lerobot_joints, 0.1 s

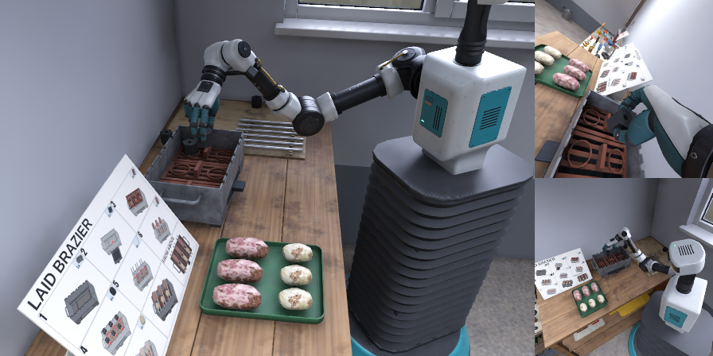R joints 63 15 83 53 -98 -32, 659 -211 1018, 18 21 -96, 61 74 28, 36, tips 14 21 125, 23 72 126, 6 73 125, -10 43 56, -22 42 51. Torso joints 256. Base. Camera 891 762 1561, -33 -76 -57, -93 37 3
{"j1.pos": 63.2, "j2.pos": 15.4, "j3.pos": 82.7, "j4.pos": 53.3, "j5.pos": -98.4, "j6.pos": -31.8, "grip.pos": 38, "thumb_x.pos": 13.9, "thumb_y.pos": 21.3, "thumb_z.pos": 124.5, "index_x.pos": 23.4, "index_y.pos": 72.0, "index_z.pos": 125.7, "middle_x.pos": 5.8, "middle_y.pos": 72.7, "middle_z.pos": 125.3, "ring_x.pos": -9.9, "ring_y.pos": 43.1, "ring_z.pos": 55.6, "little_x.pos": -21.7, "little_y.pos": 41.7, "little_z.pos": 51.1, "t1.pos": 256.1, "forward.pos": 0.0, "left.pos": 0.0, "turn_left.pos": 0.0}

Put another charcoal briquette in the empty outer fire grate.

{"j1.pos": 64.3, "j2.pos": 13.5, "j3.pos": 81.3, "j4.pos": 53.4, "j5.pos": -99.7, "j6.pos": -33.8, "grip.pos": 22, "thumb_x.pos": 15.6, "thumb_y.pos": 32.9, "thumb_z.pos": 122.5, "index_x.pos": 22.8, "index_y.pos": 65.5, "index_z.pos": 124.7, "middle_x.pos": 5.6, "middle_y.pos": 68.0, "middle_z.pos": 124.2, "ring_x.pos": -10.0, "ring_y.pos": 43.3, "ring_z.pos": 55.2, "little_x.pos": -21.0, "little_y.pos": 40.8, "little_z.pos": 51.9, "t1.pos": 256.1, "forward.pos": 0.0, "left.pos": 0.1, "turn_left.pos": 0.0}
